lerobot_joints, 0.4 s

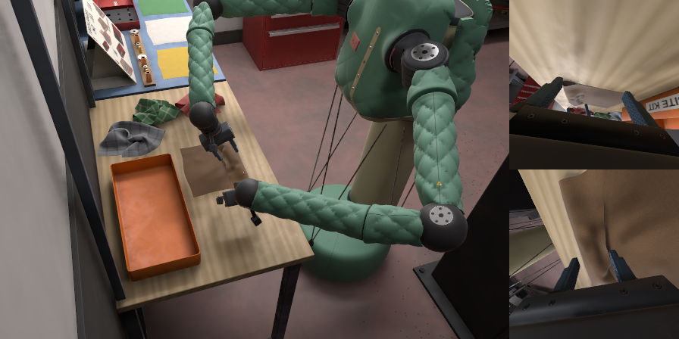R joints 86 21 -105 97 -73 80 -18, 650 66 900, -41 0 -91, 91 0 -41, 56. L joints 69 66 -89 110 109 -52 -60, 677 274 898, -1 -62 -78, 100 0 -1, 110. Torso joints 735. Base. Camera 967 1176 2011, -25 -65 -72, -95 31 5
{"right_j1.pos": 85.7, "right_j2.pos": 20.6, "right_j3.pos": -104.9, "right_j4.pos": 97.1, "right_j5.pos": -73.0, "right_j6.pos": 80.1, "right_j7.pos": -17.6, "right_grip.pos": 51, "left_j1.pos": 69.1, "left_j2.pos": 66.2, "left_j3.pos": -88.8, "left_j4.pos": 110.4, "left_j5.pos": 109.0, "left_j6.pos": -51.8, "left_j7.pos": -59.7, "left_grip.pos": 100, "t1.pos": 735.4, "forward.pos": 0.0, "left.pos": 0.0, "turn_left.pos": 0.0}

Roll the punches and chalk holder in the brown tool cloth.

{"right_j1.pos": 90.0, "right_j2.pos": 21.7, "right_j3.pos": -109.2, "right_j4.pos": 108.2, "right_j5.pos": -89.5, "right_j6.pos": 71.9, "right_j7.pos": -4.9, "right_grip.pos": 51, "left_j1.pos": 69.3, "left_j2.pos": 66.2, "left_j3.pos": -88.7, "left_j4.pos": 110.4, "left_j5.pos": 109.1, "left_j6.pos": -52.0, "left_j7.pos": -59.6, "left_grip.pos": 100, "t1.pos": 732.8, "forward.pos": 0.0, "left.pos": 0.0, "turn_left.pos": 0.0}
